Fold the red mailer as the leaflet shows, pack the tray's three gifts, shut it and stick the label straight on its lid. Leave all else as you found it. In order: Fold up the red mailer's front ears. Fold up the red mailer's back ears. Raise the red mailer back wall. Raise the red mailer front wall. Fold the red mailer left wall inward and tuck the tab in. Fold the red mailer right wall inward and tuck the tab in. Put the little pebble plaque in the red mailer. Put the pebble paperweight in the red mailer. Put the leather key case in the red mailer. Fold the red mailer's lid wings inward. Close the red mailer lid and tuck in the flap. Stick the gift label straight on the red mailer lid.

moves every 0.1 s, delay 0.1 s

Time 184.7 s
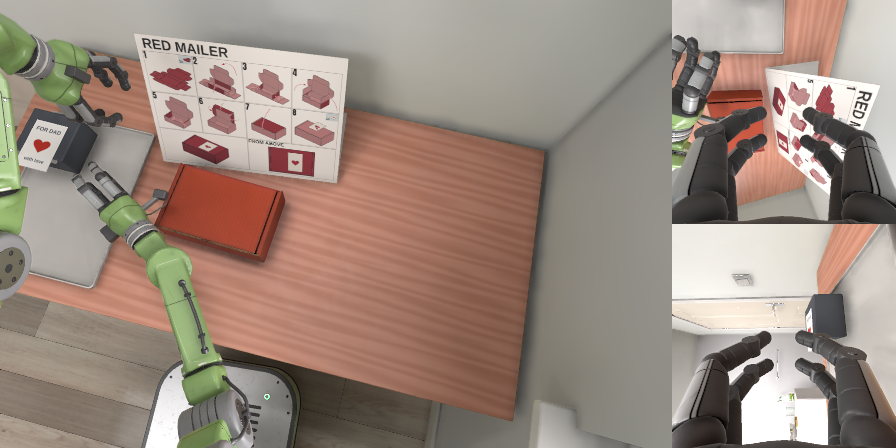C573 R380709338429500571500600500026t519479647i518521646m482521646r482479647e456695224 L404673361520596521523474594039t519528646i518473646m482472647r482528647e379652282

hold
hold
hold
hold
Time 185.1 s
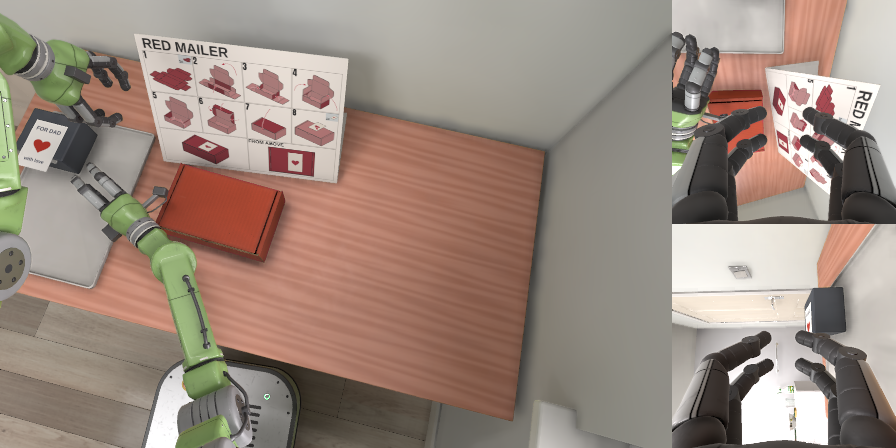C573 R380710338427500568500600500026t519479647i518521646m482521646r482479647e456694226 L404673361520596521523474594039t519528646i518473646m482472647r482528647e379652282

hold
L501499499
R501499499
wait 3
B500504500
B499516500
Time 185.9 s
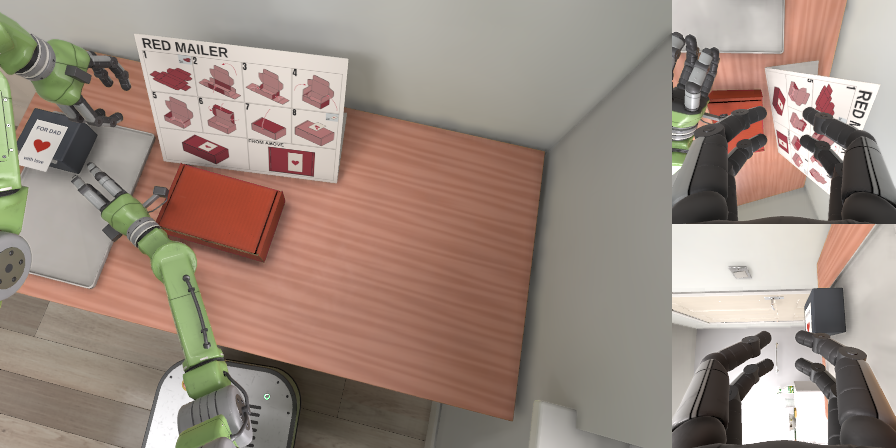C573 R380710338427500568500600500026t519479647i518521646m482521646r482479647e456694226 L404673361520596521523474594039t519528646i518473646m482472647r482528647e379652282

B497530500
B496542500
B496548501
B496548501
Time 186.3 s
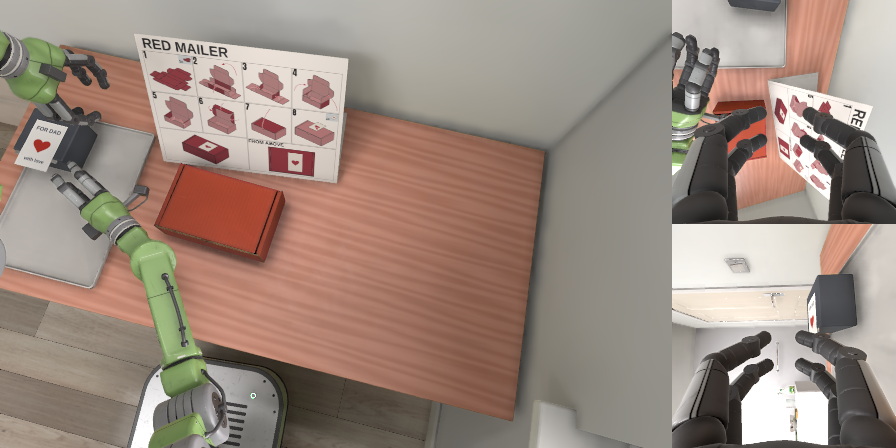C573 R367710339427500568500600500026t519479647i518521646m482521646r482479647e445694227 L391673362520596521523474594039t519528646i518473646m482472647r482528647e368652283

B497542500
B498530500
B499516500
hold
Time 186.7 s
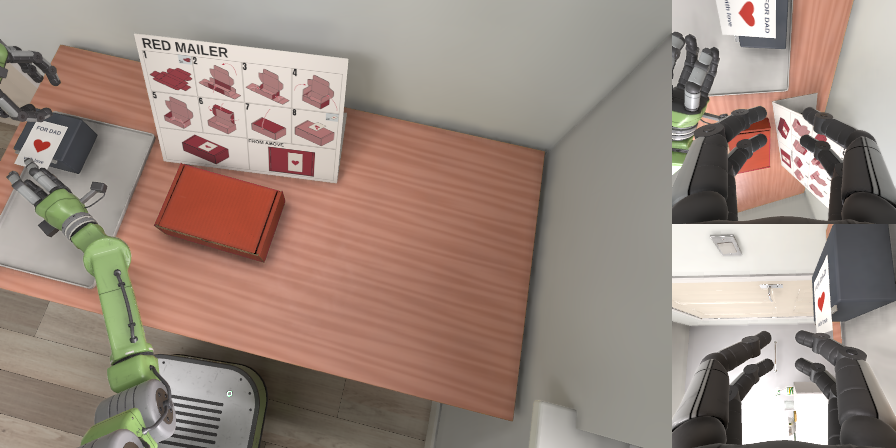C573 R348710340427500568501600500026t519479647i518521646m482521647r482479647e426694228 L371673363521595521522474594039t519528646i518473646m482472647r482528647e350652284

hold
hold
hold
hold
